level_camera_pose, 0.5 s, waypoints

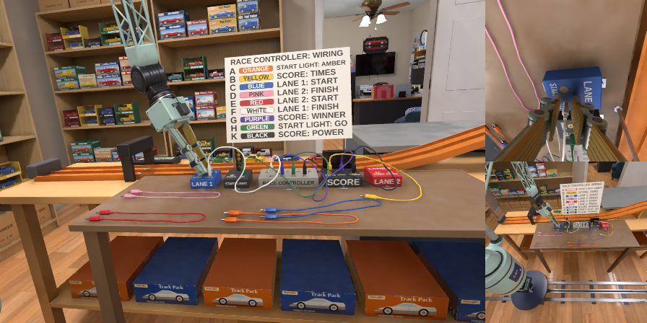R -147 240 896, 46 87 -19, 40 -1 91, 20. Base. Camera 303, -2 25 97, 100 7 0
R463560474546587481540499591020 B500500500

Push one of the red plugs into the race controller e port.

R458539473538588471527519594020
